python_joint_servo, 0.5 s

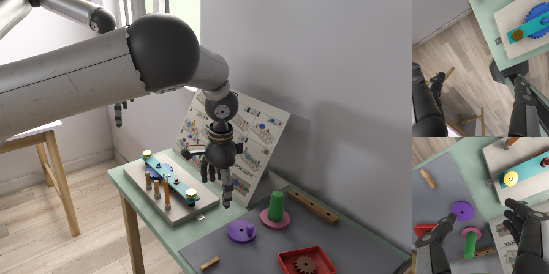R joints 112 30 -125 91 -65 18 72, 579 -213 916, 0 1 -100, 23 97 1, 90, tips 0 -55 145, 23 53 147, 0 53 147, -23 52 147. L joints 125 46 -127 117 -71 17 -139, 477 259 974, 0 0 -100, -43 -90 0, 126, tips 0 76 145, 23 -103 129, 0 -74 147, -23 -102 129. Torso joints 713. Base. Camera 215 -770 1422, 45 76 -47, 86 -51 -1
right.servo_j([1.948, 0.532, -2.188, 1.595, -1.134, 0.319, 1.263])
right.gripper.move(0.090)
right.move_thumb(0.000, -0.055, 0.145)
right.move_index(0.023, 0.053, 0.147)
right.move_middle(0.000, 0.053, 0.147)
right.move_ring(-0.023, 0.052, 0.147)
left.servo_j([2.189, 0.799, -2.208, 2.040, -1.236, 0.292, -2.429])
left.gripper.move(0.126)
left.move_thumb(0.000, 0.076, 0.145)
left.move_index(0.023, -0.103, 0.129)
left.move_middle(0.000, -0.074, 0.147)
left.move_ring(-0.023, -0.102, 0.129)
torso.move(0.713)
base.move(0.000, 0.000, 0.000)

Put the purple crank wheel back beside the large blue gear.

right.servo_j([1.925, 0.562, -2.200, 1.546, -1.132, 0.327, 0.835])
right.gripper.move(0.091)
right.move_ring(-0.023, 0.053, 0.147)
left.servo_j([2.186, 0.798, -2.209, 2.040, -1.235, 0.289, -2.428])
left.move_index(0.023, -0.102, 0.129)
torso.move(0.714)
